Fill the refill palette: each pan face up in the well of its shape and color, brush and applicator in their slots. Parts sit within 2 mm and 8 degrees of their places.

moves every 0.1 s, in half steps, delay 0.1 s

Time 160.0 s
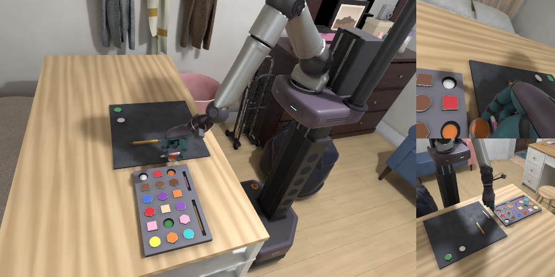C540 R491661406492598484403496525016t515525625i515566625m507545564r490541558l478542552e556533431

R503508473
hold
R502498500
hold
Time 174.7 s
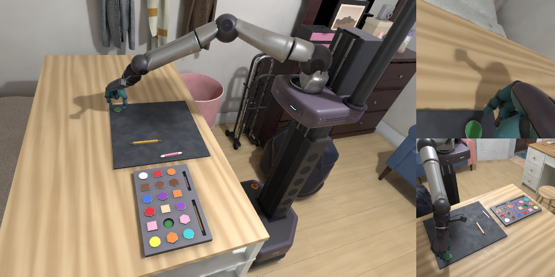C540 R423664483500600500403500525030t515516625i515578626m506544574r490540566l479539560e528571491

hold
hold
hold
R504514499t500506500i500494500
R504528499
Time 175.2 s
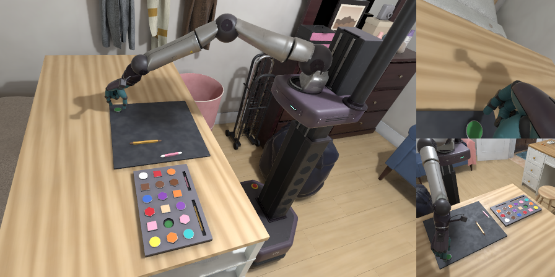C540 R423664483500600500403500525030t515516625i515578626m506544574r490540566l479539560e528571491

R504530497t500506500i500494500
R502518498t500505500i500493500
Rt500505500i500494500
Rt500505500i500493500
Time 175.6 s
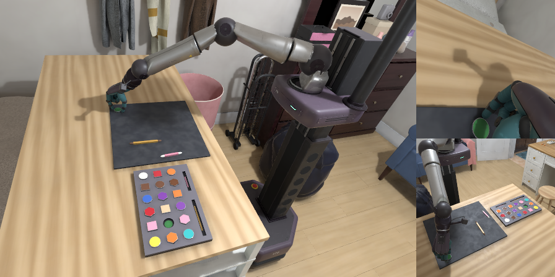C540 R423669483500600500403500525018t515523625i515569626m506544574r490540566l479539560e528574491

R502498502t500501499i500497499
Rt501505498i501494498m500500499r500500499l500500499
Rt501507498i501493498m500500497r500500497l500500497
hold
Rt500507499m500500497r500500497l501500497
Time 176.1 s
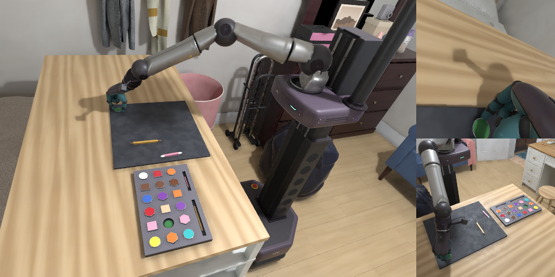C540 R423669483500600500403500525016t515525624i515566625m506544573r490540565l479539558e528575491

Rm500500497r500500497
R504490499t500508499m500500497l500501498
R504476499i501493499m500500497r500501497l500501498
R509466486m500500497
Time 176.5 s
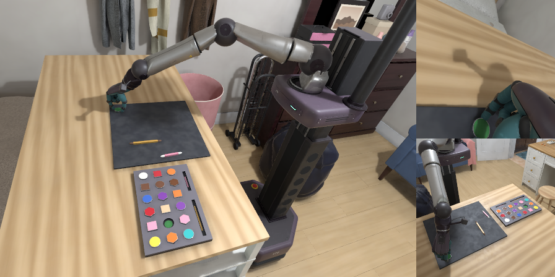C540 R423669483500600500403500525015t515525624i515567625m506544569r491540561l479539555e528575491

R524466458498500500500i501492498m500500497l500501498
R540472428496500503500m500501498r499501498
R554476405495500503500t501507498e507424445
R562480393
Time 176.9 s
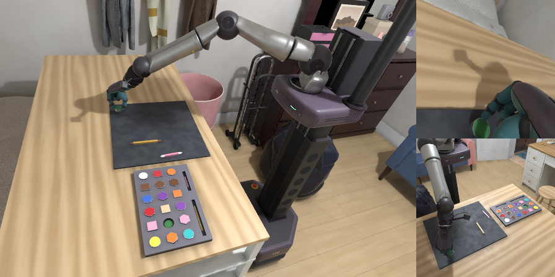C540 R425664479500600500403500525015t515525625i515567626m506544565r491541559l479540553e529567489

R565482387496502501500
R566486384496502501500
R566488384495502503500
R566490382e521456404
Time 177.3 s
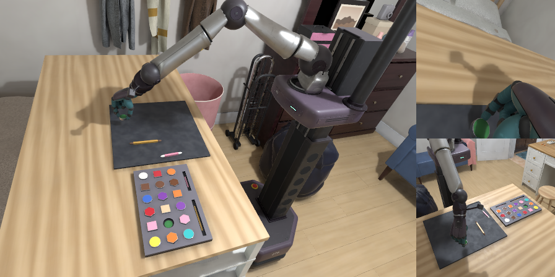C540 R435661460498600497403499525016t515525624i515566625m506545565r490542558l479541552e531554476

R566492384495500503500e525462403
R566494382e528470407
R566494384496502501500e529476412
R566494384496502501500
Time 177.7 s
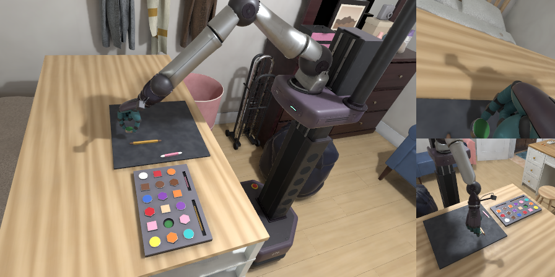C540 R446660440496600494403498526016t515525624i515566625m506545565r490542558l479541552e535546459

R565496387494502501500
R566498384495500503500
R564498385496500503500
R566498384496500503500e534500428
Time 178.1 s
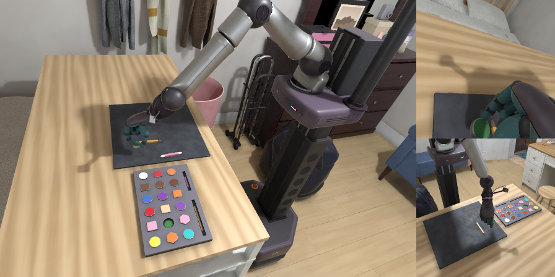C540 R458659417495599491404497527016t515525624i515566625m506545565r490542558l479541552e541543446

R564500385496502501500e533504432
R564500385494502501500e533508434
R564502385e530512439
R564502385495500503500e531516441
